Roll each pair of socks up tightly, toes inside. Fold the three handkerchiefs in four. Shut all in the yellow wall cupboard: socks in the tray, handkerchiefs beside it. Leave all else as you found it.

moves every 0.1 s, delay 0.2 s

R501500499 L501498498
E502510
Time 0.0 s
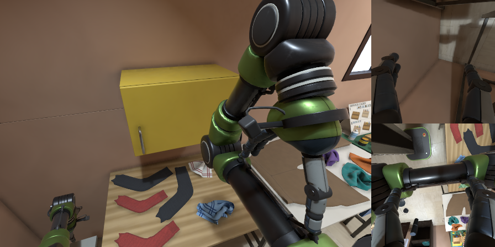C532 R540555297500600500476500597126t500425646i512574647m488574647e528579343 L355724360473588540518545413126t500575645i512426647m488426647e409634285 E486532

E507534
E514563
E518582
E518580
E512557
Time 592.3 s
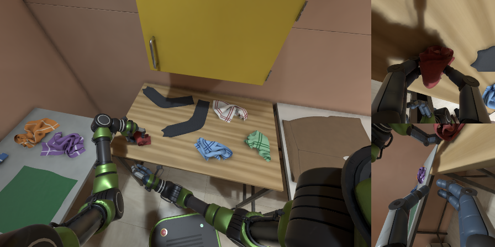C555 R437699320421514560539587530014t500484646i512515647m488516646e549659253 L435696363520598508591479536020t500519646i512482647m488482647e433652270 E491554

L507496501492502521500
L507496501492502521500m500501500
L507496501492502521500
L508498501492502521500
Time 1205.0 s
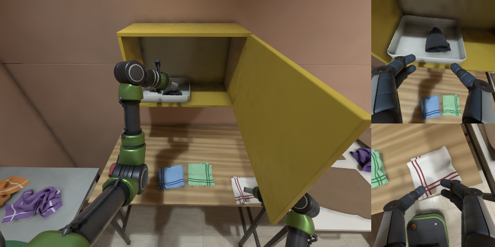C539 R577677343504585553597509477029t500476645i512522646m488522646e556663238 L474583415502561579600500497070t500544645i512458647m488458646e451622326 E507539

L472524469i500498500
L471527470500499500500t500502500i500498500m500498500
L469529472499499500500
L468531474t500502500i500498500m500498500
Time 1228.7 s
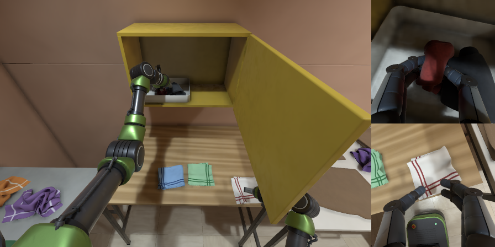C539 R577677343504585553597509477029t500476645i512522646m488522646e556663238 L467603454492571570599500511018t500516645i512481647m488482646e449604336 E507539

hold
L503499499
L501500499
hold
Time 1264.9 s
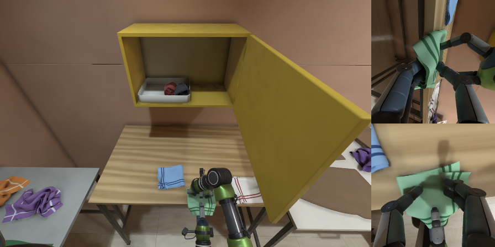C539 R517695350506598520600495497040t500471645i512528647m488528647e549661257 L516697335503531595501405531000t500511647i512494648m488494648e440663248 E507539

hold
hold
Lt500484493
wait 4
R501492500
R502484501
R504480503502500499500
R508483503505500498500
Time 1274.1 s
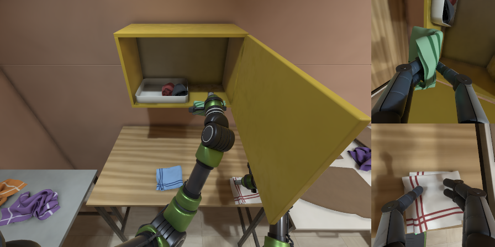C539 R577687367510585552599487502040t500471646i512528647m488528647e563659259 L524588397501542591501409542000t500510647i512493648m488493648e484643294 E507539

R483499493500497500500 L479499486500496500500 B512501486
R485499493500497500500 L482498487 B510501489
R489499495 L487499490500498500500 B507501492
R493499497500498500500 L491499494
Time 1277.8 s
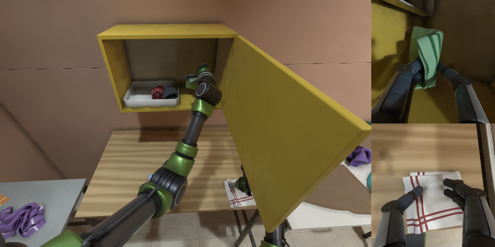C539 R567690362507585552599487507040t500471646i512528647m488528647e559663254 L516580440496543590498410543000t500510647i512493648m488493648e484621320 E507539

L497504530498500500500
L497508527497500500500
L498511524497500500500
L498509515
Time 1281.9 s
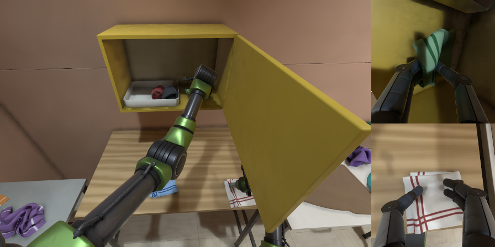C539 R567690362507585552599487507040t500471646i512528647m488528647e559663254 L515603446498585553496447585000t500509647i512492648m488493648e483601330 E507539

L499507493492500500500
L499507493492500499500
L499505493493500499500
L499504493493500499500
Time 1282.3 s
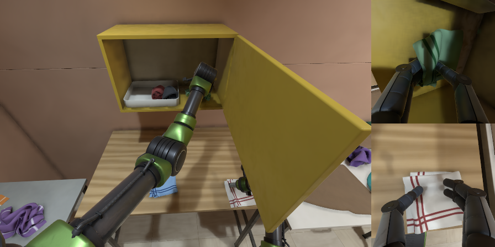C539 R567690362507585552599487507040t500471646i512528647m488528647e559663254 L515605444498590544496456590000t500509647i512492648m488493648e484598331 E507539

hold
hold
hold
L499499498
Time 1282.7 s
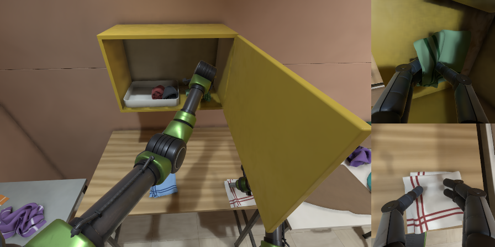C539 R567690362507585552599487507040t500471646i512528647m488528647e559663254 L515607442499593538496462593000t500509647i512492648m488493648e483596332 E507539

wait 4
L499499499
L499499500t500487494i500510495m500510495
Lt500497497i500502497m500501497
L499498499t500500498i500501498m500500498
Lt500509499i500492499m500491499
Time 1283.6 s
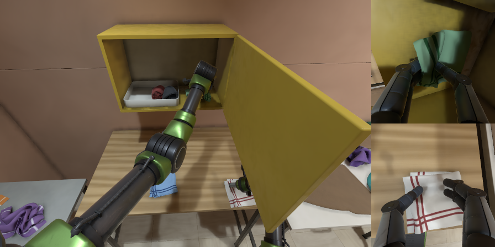C539 R567690362507585552599487507040t500471646i512528647m488528647e559663254 L515607442499593537496463593000t500509647i512492648m488493648e483596332 E507539

L499497498t500505500i500496499m500496499
L499497498t500511500i500489500m500489500
L499497498t500504500i500496500m500496500
L499497498t500507500i500492500m500492500
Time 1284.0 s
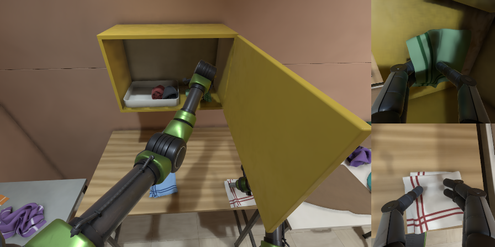C539 R567690362507585552599487507040t500471646i512528647m488528647e559663254 L515607442499593537496463593011t500515645i512487646m488487646e483595332 E507539

Li500496500m500496500
L499497497t500506500i500494500m500493500
Lm500496500
L499498497t500506500i500494500m500494500
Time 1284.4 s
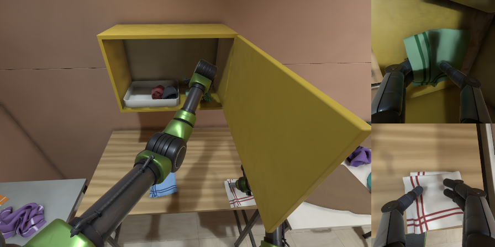C539 R567690362507585552599487507040t500471646i512528647m488528647e559663254 L515606442499593537496463593025t500522645i512479647m488480646e483595332 E507539

L499498497t500504500i500496500
L499497497t500505500i500494500m500494500
L499497496i500496500
Lt500505500i500494500m500495500
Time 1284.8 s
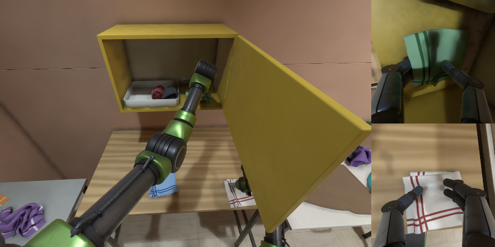C539 R567690362507585552599487507040t500471646i512528647m488528647e559663254 L515606441499593537496463593037t500528645i512474647m488474647e484595332 E507539

L499498496i500496500
L499498496t500506500i500495500m500495500
L499498496t500504500
L499498496t500506500i500495500m500494500
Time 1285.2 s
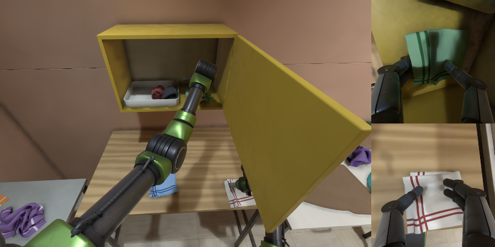C539 R567690362507585552599487507040t500471646i512528647m488528647e559663254 L516605441499593537496463593047t500533645i512468647m488469647e484596332 E507539

L499498495t500503500m500496500
L499497495t500505500i500494500m500494500
L499497495i500496500m500496500
L499497495t500506500i500494500m500494500
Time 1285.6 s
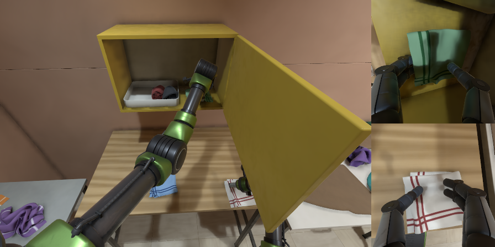C539 R567690362507585552599487507040t500471646i512528647m488528647e559663254 L516605440499593537496463593058t500538645i512464647m488463647e484597332 E507539

L499498495t500504500i500496500m500496500
L499498495t500506500i500494500m500494500
L499498495
hold
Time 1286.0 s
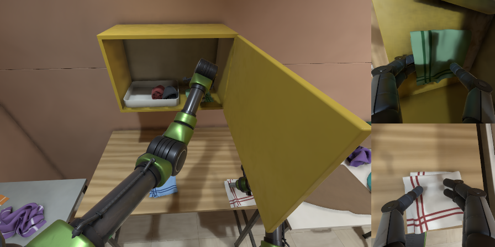C539 R567690362507585552599487507040t500471646i512528647m488528647e559663254 L516604439499593537496463593069t500544645i512458647m488458647e484598331 E507539

hold
hold
hold
L499498490501500500500
L499497480
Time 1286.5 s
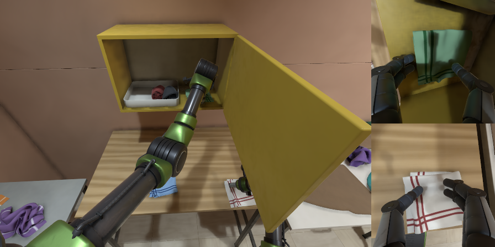C539 R567690362507585552599487507040t500471646i512528647m488528647e559663254 L516604438499593537496463593076t500547645i512454647m488454647e484598331 E507539

L500497472502500500500
L500496469503500500500
L500496467504500501500
L500495466505500501500
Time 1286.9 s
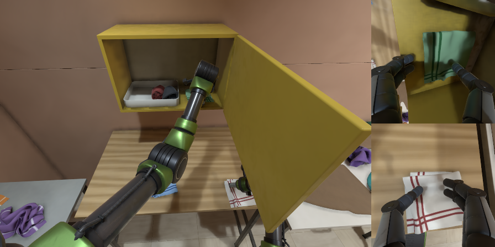C539 R567690362507585552599487507040t500471646i512528647m488528647e559663254 L516603432499592539496461592076t500547645i512454647m488454647e484603329 E507539

L500496466506500501500
L500498465507500500500t500499500i500501500m500501500
L499502463509500501500
L498505462511500501500
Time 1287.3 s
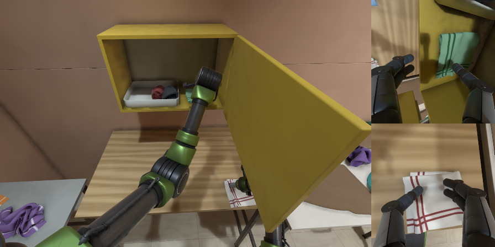C539 R567690362507585552599487507040t500471646i512528647m488528647e559663254 L516602422498589545496455589076t500547645i512454647m488454647e485614323 E507539

L497509461512500501500
L497511461512500500500t500499500
L496514461513500500500t500496500i500503500m500503500
L496515462513500501500t500499500i500501500m500501500
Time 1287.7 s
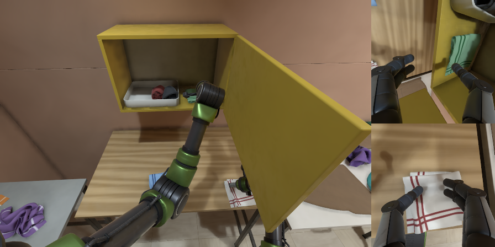C539 R567690362507585552599487507040t500471646i512528647m488528647e559663254 L516604410498583556497444583074t500546645i512455647m488455647e485627314 E507539

L496517463512499501500t500496500i500503500m500503500
L496517466510499501500t500501500i500501500m500501500
L497513475i500500499
L498507486503500500500t500501500i500499500m500499500
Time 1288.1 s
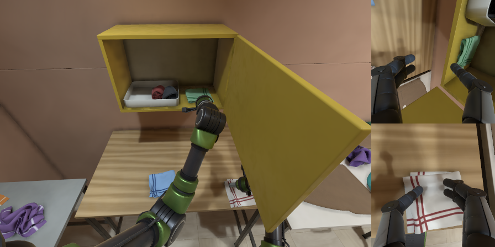C539 R567690363507585552599487507040t500471646i512528647m488528647e559663254 L515609398497574567497433574070t500543645i512457647m488457647e482641301 E507539

L498502495501500500500
L499500499
hold
hold
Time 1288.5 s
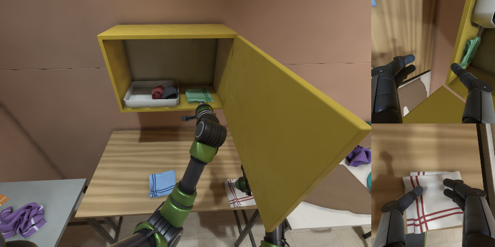C539 R567691363507585552599487507040t500471646i512528647m488528647e559663254 L515611393497571570497430571071t500544645i512456647m488457647e480646295 E507539

L498507488503500500500i500501500m500501500
L497516478506500500500t500499500
L496525469508500500500t500496500i500503500m500503500
L495528467509500500500t500499500i500501500m500501500
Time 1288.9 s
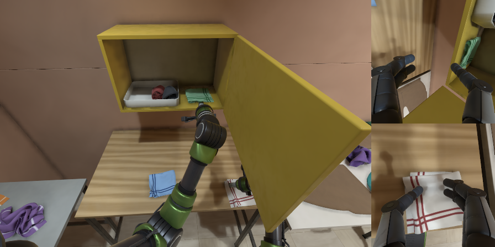C539 R567691363507585552599487507040t500471646i512528647m488528647e559663254 L515612392497570571497429570071t500544645i512456647m488457647e480647294 E507539

L495531467509500501500t500496500i500503500m500503500
L496533467510500501500t500499500i500501500m500501500
L496533468510500501500t500501500
L497533468509500500500t500501500
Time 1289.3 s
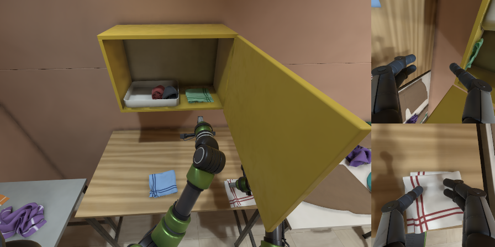C539 R567690363507585552599487507040t500471646i512528647m488528647e559663254 L513622382497563578497422563066t500541645i512458647m488459647e473656281 E507539

L497532468508500500500
L497533469507500500500t500499500i500501500m500501500
L497533469506500501500
L497533470506500501500
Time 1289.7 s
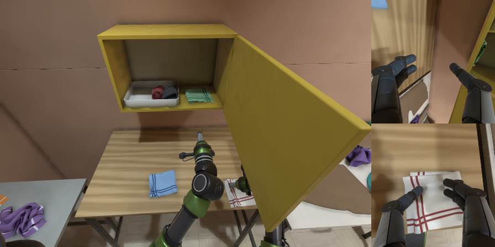C539 R572688356507585552599487507040t500471646i512528647m488528647e564660248 L517629365497554584498416554066t500542645i512459647m488459647e467659261 E507539

L497533470505500500500i500501500
L498533470505500500500
L497533471504500500500t500499500i500501500m500501500
L498534471504500500500
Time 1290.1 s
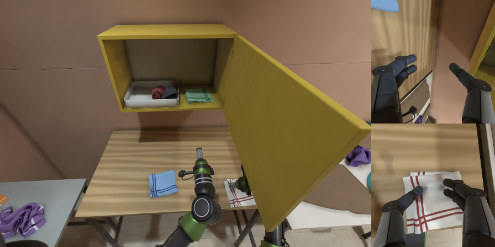C539 R572688356507585552599487507040t500471646i512528647m488528647e564660248 L517640356497549587498413549065t500541645i512459647m488460647e457662250 E507539

L498534472504500500500t500496500i500503500m500503500
L498534472504500500500t500499500i500501500m500501500
L498532472505500500500t500496500i500503500m500503500
L498532472504500500500t500501500i500501500m500501500
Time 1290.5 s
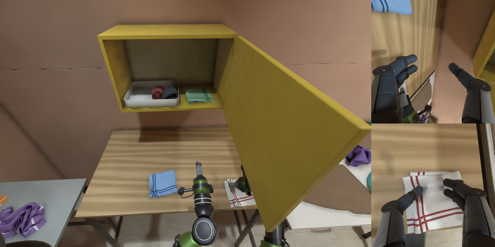C539 R572688356507585552599487507040t500471646i512528647m488528647e564660248 L516652347497544589498410544061t500539646i512461647m488461647e448662244 E507539

L499531472504500500500
R500501500 L499530472504500500500t500501500
R500502500 L499530471504500501500
R499502500 L499529471t500499500i500501500m500501500
